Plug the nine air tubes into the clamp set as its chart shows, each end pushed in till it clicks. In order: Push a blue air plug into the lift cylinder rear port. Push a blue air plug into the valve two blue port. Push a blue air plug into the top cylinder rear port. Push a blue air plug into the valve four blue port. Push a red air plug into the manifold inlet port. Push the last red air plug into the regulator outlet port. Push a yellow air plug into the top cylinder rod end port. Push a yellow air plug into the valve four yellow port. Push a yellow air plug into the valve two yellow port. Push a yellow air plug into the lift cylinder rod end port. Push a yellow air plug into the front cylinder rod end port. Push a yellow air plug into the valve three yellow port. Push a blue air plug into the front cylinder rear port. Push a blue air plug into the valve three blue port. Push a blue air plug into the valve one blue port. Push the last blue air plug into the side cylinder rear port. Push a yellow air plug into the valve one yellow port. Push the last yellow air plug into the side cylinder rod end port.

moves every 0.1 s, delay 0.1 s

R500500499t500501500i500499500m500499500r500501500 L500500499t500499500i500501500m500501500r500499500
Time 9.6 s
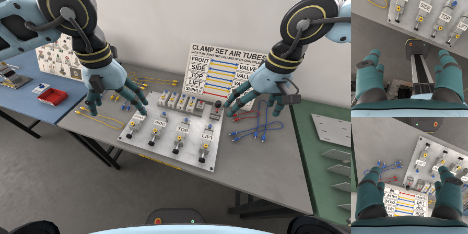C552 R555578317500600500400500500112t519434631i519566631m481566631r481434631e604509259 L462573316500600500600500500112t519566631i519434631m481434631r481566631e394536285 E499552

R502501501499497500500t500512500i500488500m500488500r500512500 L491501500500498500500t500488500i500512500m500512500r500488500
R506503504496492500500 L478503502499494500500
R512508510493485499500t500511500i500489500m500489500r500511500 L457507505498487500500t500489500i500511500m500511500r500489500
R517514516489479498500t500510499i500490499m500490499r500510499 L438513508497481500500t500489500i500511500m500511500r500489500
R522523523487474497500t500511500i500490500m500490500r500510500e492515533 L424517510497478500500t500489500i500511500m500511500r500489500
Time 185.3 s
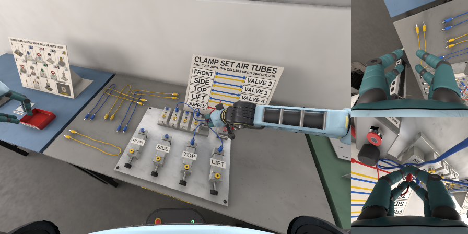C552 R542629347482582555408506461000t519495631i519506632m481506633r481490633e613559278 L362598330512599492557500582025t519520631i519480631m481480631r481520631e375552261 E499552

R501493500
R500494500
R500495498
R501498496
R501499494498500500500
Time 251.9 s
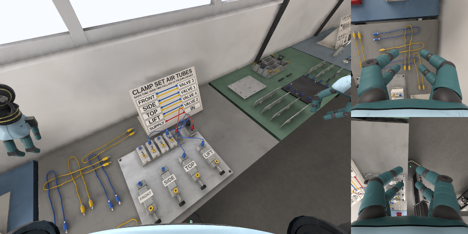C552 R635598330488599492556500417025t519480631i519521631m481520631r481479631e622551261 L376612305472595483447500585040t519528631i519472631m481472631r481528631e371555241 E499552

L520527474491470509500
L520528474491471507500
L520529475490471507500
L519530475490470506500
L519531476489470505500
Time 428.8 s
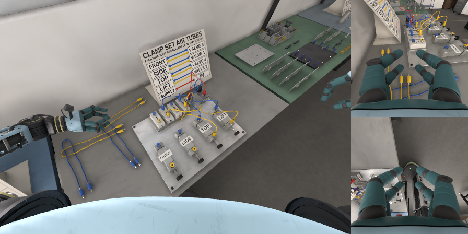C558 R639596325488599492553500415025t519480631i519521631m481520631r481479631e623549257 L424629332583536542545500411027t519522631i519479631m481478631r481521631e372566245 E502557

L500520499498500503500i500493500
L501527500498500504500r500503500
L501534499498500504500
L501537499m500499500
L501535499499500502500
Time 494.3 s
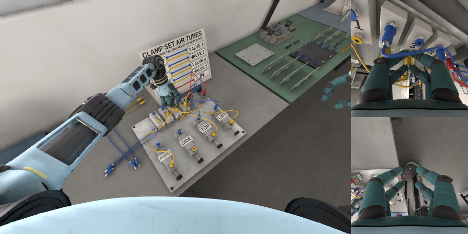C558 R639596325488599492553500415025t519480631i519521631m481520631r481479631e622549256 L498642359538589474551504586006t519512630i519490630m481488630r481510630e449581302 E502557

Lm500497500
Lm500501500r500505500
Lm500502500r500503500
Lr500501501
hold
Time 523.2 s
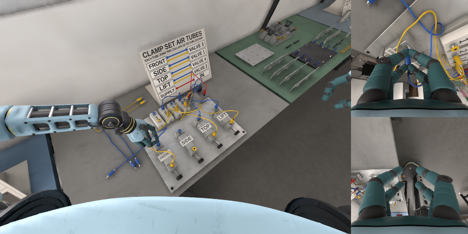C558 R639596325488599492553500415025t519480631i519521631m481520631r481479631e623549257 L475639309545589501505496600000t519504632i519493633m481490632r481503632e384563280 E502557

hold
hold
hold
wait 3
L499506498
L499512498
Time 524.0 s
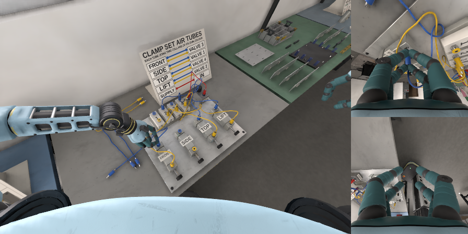C558 R639596325488599492553500415025t519480631i519521631m481520631r481479631e623549257 L475641309545589501505496600000t519504632i519493633m481490632r481503632e385563281 E502557

L499516498
L499517498
L499515498t500492497m500511496
L499511498r500490496
L499506499
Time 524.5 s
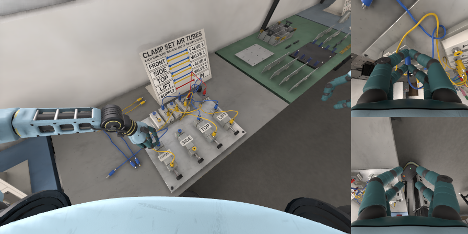C558 R639596326488599492553500415025t519480631i519521631m481520631r481479631e623549258 L475644310546589502505495600000t519504632i519493633m481490631r481504631e385565282 E502557

L499500499
L499499499t500497498i500507496m500507498r500495498
Lt500506499i500497498m500499499r500506500
Lt500512499i500491499m500494500r500513500
Lt500511499i500490499m500493500r500514500
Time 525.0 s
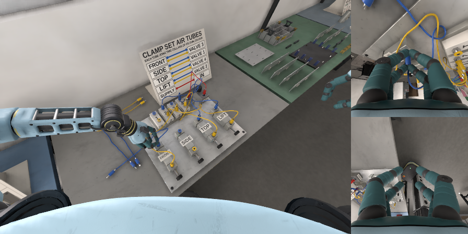C558 R639596325488599492553500415025t519480631i519521631m481520631r481479631e622549257 L475643309545589501505496600000t519506632i519493632m481490631r481504631e385564281 E502557

Lm500492500r500512500
Lm500496500r500505500
Lr500501500
hold
Lm500501500
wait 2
L495488499t500502500i500498500m500498500r500502500
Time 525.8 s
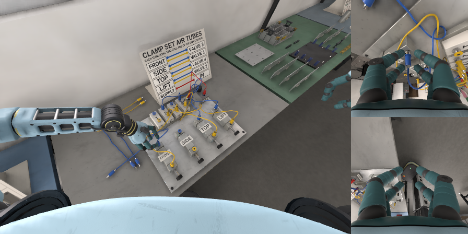C558 R639596325488599492553500415025t519480631i519521631m481520631r481479631e623549257 L475643309545589501505496600018t519517631i519483631m481483631r481517631e385564281 E502557

L490474499500499501500
L483459500500496506500t500502500
L480453501500493512500t500503500i500498500m500498500r500502500
L479458503499489519500t500502500i500498500m500498500
L481467504498486524500e511479519
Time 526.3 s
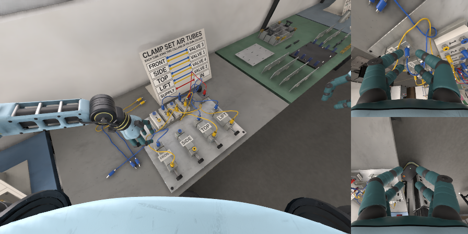C558 R639596325488599492553500415025t519480631i519521631m481520631r481479631e623549257 L469629310535594504499496600024t519520631i519480631m481480631r481520631e382558278 E502557

L481476501496485527500r500501500
L479482496495484528500
L476486489494484528500
L473490483493484528500
L470494477492484527500
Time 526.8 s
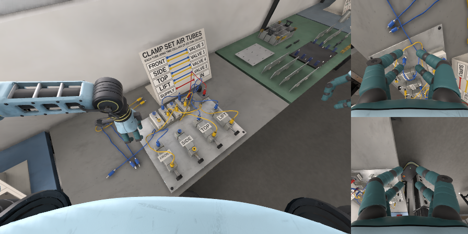C558 R639596325488599492553500415025t519480631i519521631m481520631r481479631e622549256 L459621308497600502478498597025t519520631i519479631m481479631r481521631e388552286 E502557

L468499472490483527500
L466504467489483526500
L465509464488483526500
L465514463487484525500e511506509
L467518464486484525500
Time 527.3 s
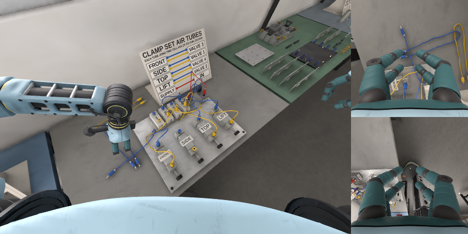C558 R639596325488599492553500415025t519480631i519521631m481520631r481479631e622549257 L445623295463591483456499590025t519520631i519479631m481479631r481521631e392552291 E502557

L470522469485484524500
L474525475484483524500
L478528482483483523500
L481531487483484521500
L484536491484486517500
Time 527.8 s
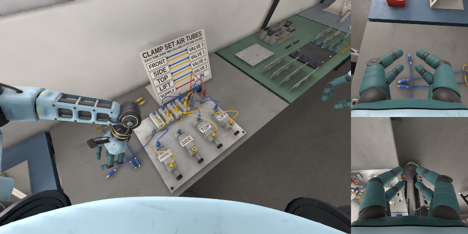C558 R639596325488599492553500415025t519480631i519521631m481520631r481479631e623549257 L434632286445571456438500578025t519520631i519479631m481479631r481521631e397558295 E502557

L487540493487489513500
L491539495492493508500
L495533496
L497521497
hold
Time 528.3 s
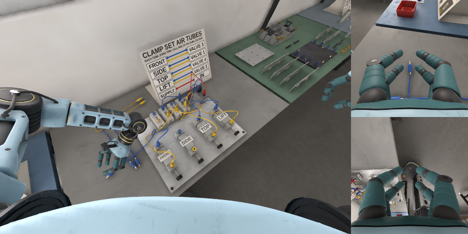C558 R639596325488599492553500415025t519480631i519521631m481520631r481479631e623549256 L430646283441553439428500569025t519520631i519479631m481479631r481521631e405569298 E502557

hold
hold
hold
L499511502t500498500i500504499m500504499r500496499
L499522503501499499500t500491497i500515495m500515495r500485495
L498529503t500497499i500505498m500506498r500495498
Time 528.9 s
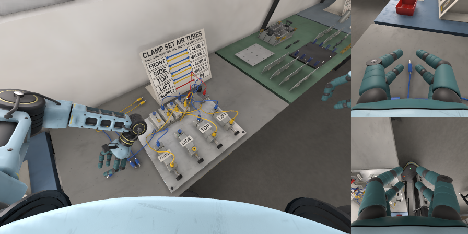C558 R639596325488599492553500415025t519480631i519521631m481520631r481479631e623549256 L430649283442554440428500570024t519520631i519480631m481480631r481520631e405571298 E502557

L499529501t500490496i500516494m500516494r500484494
L499525500t500500501i500501501m500501501r500499501
L499520499t500494498i500509497m500509497r500491497
L499513499t500505503i500490504m500490504r500510504
L499508499r500509503
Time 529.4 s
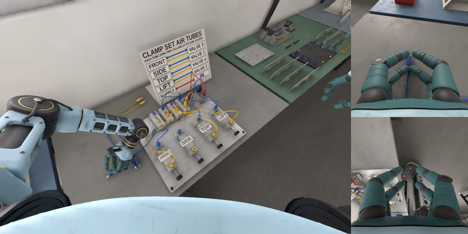C558 R639596325488599492553500415025t519480631i519521631m481520631r481479631e622549256 L430660284442554439427500569002t519512629i519493627m481493628r481507628e410578298 E502557

Lm500489504
Lm500491503
L499502499501500500500m500491503r500507503
Lm500490503r500508503
Lm500489503r500509503
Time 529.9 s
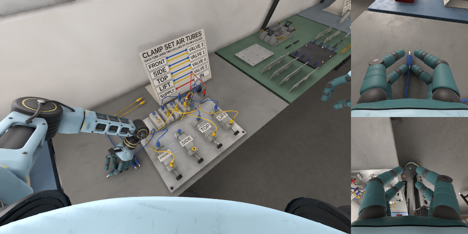C558 R639596325488599492553500415025t519480631i519521631m481520631r481479631e622549257 L430661284442555439428500569017t519517631i519483631m481488629r481512629e410578298 E502557

Lm500489503r500509503
Lt500495500i500505500m500500502r500499502
Lm500502501r500497501
Lt500495500m500503501
Lt500495500i500505500m500505500r500495500
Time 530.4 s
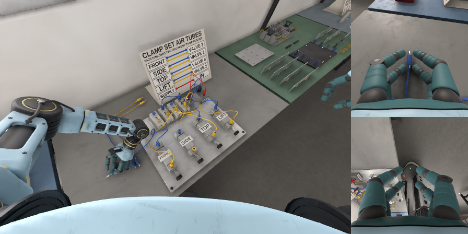C558 R639596325488599492553500415025t519480631i519521631m481520631r481479631e622549257 L430661285442555440428500569012t519513631i519486631m481485631r481514631e410578298 E502557

Lt500495500i500505500r500494500
Lt500495500m500506500
Lt500495500i500505500m500506499r500493499
Li500505500m500506499r500493499
Lm500507499r500493499
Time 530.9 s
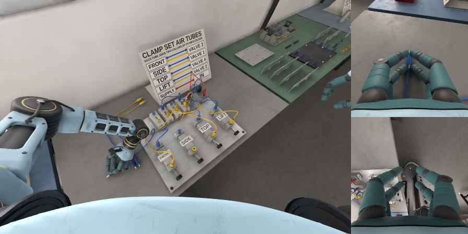C558 R639596325488599492553500415025t519480631i519521631m481520631r481479631e622549257 L430661285442555440428499569000t519507631i519492631m481488632r481512632e410578298 E502557

Lt500496499i500506499r500493499
L498501497t500494499i500507499m500505500r500498499
L498496497i500507499m500506500r500498499
L498489497m500507499
L498479498t500496499i500505498m500503499r500496499
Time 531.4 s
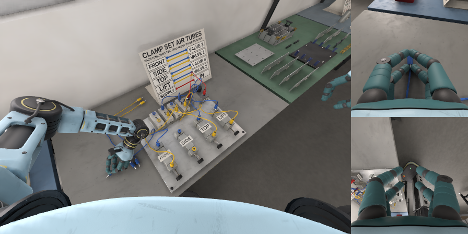C558 R639596325488599492553500415025t519480631i519521631m481520631r481479631e622549256 L430660284442555440428499569000t519505633i519493633m481494632r481512632e409577298 E502557

L499478499t500492496i500512495m500508496r500489496
Lt500487494i500518491m500514492r500481492
Lt500483491i500525486m500521488r500476488
L499498499r500476488
hold
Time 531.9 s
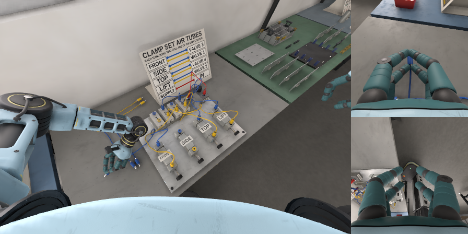C558 R639596325488599492553500415025t519480631i519521631m481520631r481479631e622549257 L430654284442555440428500569000t519504632i519493633m481494632r481511632e407574298 E502557

hold
L499500499
hold
hold
hold
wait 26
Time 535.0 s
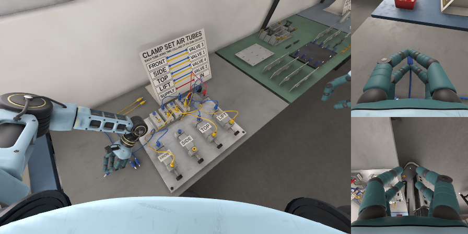C558 R639596325488599492553500415025t519480631i519521631m481520631r481479631e622549256 L430654284442555440428500569000t519504632i519493633m481494632r481511632e407574298 E502557

hold
hold
hold
hold
hold
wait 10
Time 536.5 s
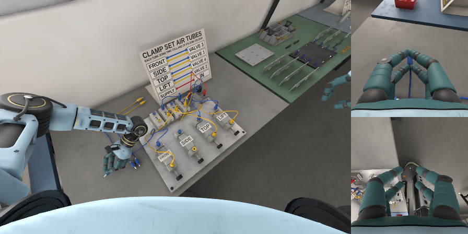C558 R639596325488599492553500415025t519480631i519521631m481520631r481479631e622549256 L430654284442555440428500569000t519504632i519493633m481494632r481510632e407574298 E502557

hold
hold
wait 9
L499493499
L499484500
L500467501
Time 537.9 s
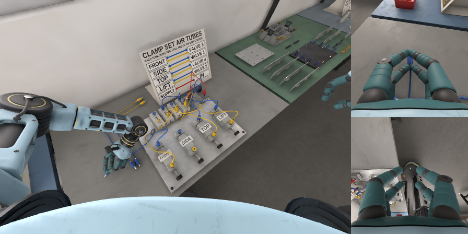C558 R639596325488599492553500415025t519480631i519521631m481520631r481479631e622549256 L430653284442555440428500569000t519504632i519493633m481494632r481510632e406573298 E502557

L502454503500501500500
L507447509502503497500
L512448516505506495500e496464505
L515456520508509491500e501459507
L516466522511512488500
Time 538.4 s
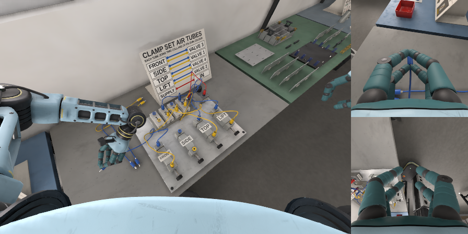C558 R639596325488599492553500415025t519480631i519521631m481520631r481479631e623549257 L433635288442560444431500572000t519504632i519493633m481494632r481510632e403560298 E502557

L517474523511514486500
L517479526512515485500
L518482528511515485500
L520484532511515484500
L523485534510514483500
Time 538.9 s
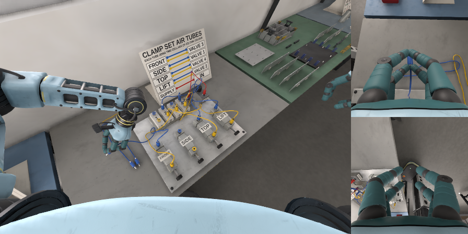C558 R639596325488599492553500415025t519480631i519521631m481520631r481479631e622549256 L441625299448579467446500584000t519504632i519493633m481494632r481510632e402550298 E502557

L525486537509514483500
L527488540509515482500
L528490542509515482500
L528492543508515481500
L529493544507515481500
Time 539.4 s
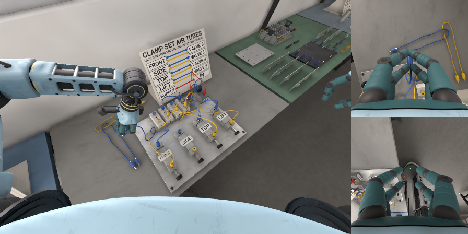C558 R639596325488599492553500415025t519480631i519521631m481520631r481479631e622549256 L451620314462591485463501593000t519504632i519493633m481494632r481510632e402548298 E502557

L529495545506515480500
L530496546506515480500
L530498546505515480500
L529499545504514480500
L528501543503514480500
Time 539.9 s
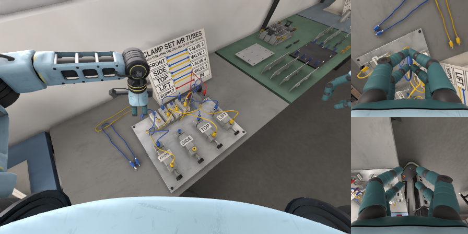C558 R639596325488599492553500415025t519480631i519521631m481520631r481479631e623549256 L465618333487599497484501599000t519504632i519493633m481494632r481510632e405549300 E502557

L527502542503514479500
L526503540502515479500
L524504538501515479500
L521505534500514479500t500485492i500523487m500519489r500480489
L519506531499514480500t500489495i500517492m500513494r500487494
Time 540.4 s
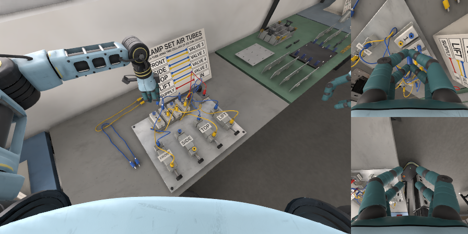C558 R639596325488599492553500415025t519480631i519521631m481520631r481479631e623549256 L478619351515599498506501600000t519504632i519493633m481495632r481508632e411554303 E502557

L517507527499513481500t500492496i500513494m500509496r500490496
L516509524498513482500
L516515520498512483500t500491496i500514493m500510495
L516521515497510485500i500515493m500511495r500488495
L512525512498507490500t500489495i500517492m500513494r500487494
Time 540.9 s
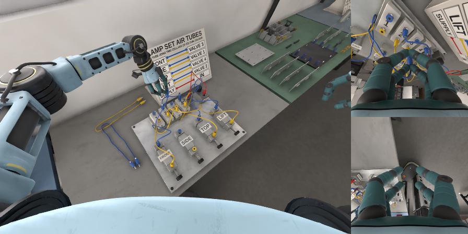C558 R639596325488599492553500415025t519480631i519521631m481520631r481479631e623549256 L486622362539592489525501597000t519504632i519493633m481495632r481508632e420562306 E502557

L508525510t500488494i500518491m500514493r500486493
L503521508i500519490m500515492r500485492
L501515505i500517491m500513493r500486493
L500508503t500491496i500514493m500509495r500490495
Li500513494r500490496
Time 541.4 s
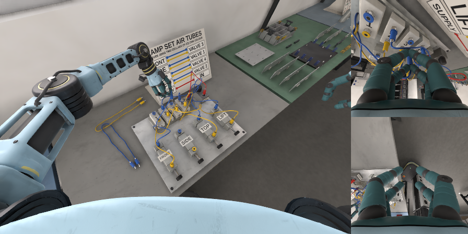C558 R639596325488599492553500415025t519480631i519521631m481520631r481479631e622549256 L490631367546587484532501595000t519504632i519493633m481495632r481508632e432568307 E502557

L499501499i500514494
Li500514494
Li500515493m500511495r500489495
Lt500490495i500516492m500513494r500488494
Lt500489495i500517492
Lt500491496i500514494m500510496r500491496
L498498498
hold
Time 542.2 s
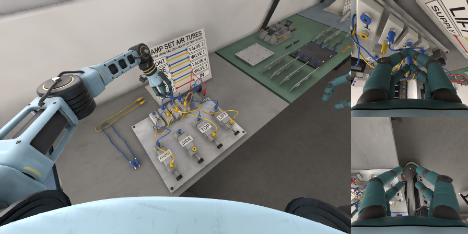C558 R639596325488599492553500415025t519480631i519521631m481520631r481479631e622549256 L490632367546588485531500595000t519504632i519493633m481495632r481508632e433569307 E502557

Lr500490496
Li500515493m500511495r500489495
Lt500490495i500516492m500512494r500488494
Lt500489495i500517492m500513494r500487494
Lt500491496i500514494m500510496r500490496
hold
Lm500510495
Li500515493r500489495
Lt500490495i500516492m500512494r500488494
Lt500489495i500518492m500513494r500486494
Lt500490495i500516492m500512494r500488494
Lt500492496i500514493m500509495r500490495
Li500514493
Li500514494r500490496
Lt500491496r500490496
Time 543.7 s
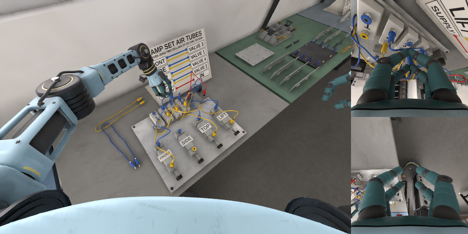C558 R639596325488599492553500415025t519480631i519521631m481520631r481479631e622549256 L490632367546588485531500595000t519504632i519493633m481495631r481508631e433569307 E502557

Lm500510496
hold
hold
Li500515493m500511495r500489495
Lt500490495i500516492m500512494r500488494
Lt500489494i500518491m500513493r500486493
Lt500491496i500514493m500510495r500490495
Li500514494r500490496
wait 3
Lt500490496i500516493m500511495r500488495
Lt500489495i500517492m500513494r500487494
Lt500491496i500515493m500511495r500489495
Li500514494m500510496r500490496
hold
hold
Li500515493m500511495r500489495
Lt500490495i500517492m500512494r500487494
Lt500489494i500518491m500513493r500486493
Lt500488494i500519490m500514492r500485492
Lt500492496i500514493m500509495r500490495
Li500514494r500490496
hold
Lr500490496
Lt500491496i500515493m500511495r500489495
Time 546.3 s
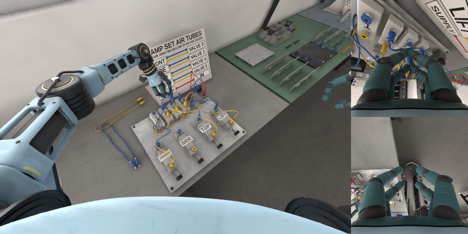C558 R639596325488599492553500415025t519480631i519521631m481520631r481479631e622549256 L490632367546588485531500595000t519503632i519492633m481495632r481508632e433569307 E502557

Lt500490496i500516493m500512495r500488495
hold
Lt500492497i500514494m500510496r500490496
Lt500492496
Li500515493m500510495
Lt500490495i500516492m500511494r500488494
Li500518492m500513494r500487494
Lt500489495i500519491m500514493r500486493
Lt500492496i500514493m500510495r500490495
hold
hold
Li500514494r500490496
hold
hold
Lt500491496i500515493m500510495r500489495
Lt500490496i500516493m500512495r500488495
Lt500489495i500518492m500513494r500486494
Lt500492497i500514494m500510496r500490496
Lt500492496
hold
Lt500491496i500516493m500511495r500488495
Lt500490495i500517492m500512494r500487494
Lt500489495i500518491m500513493r500486493
Lt500488494i500520490m500515492r500485492
Lt500492496i500514493m500509495r500490495
hold
hold
Li500514494r500490496
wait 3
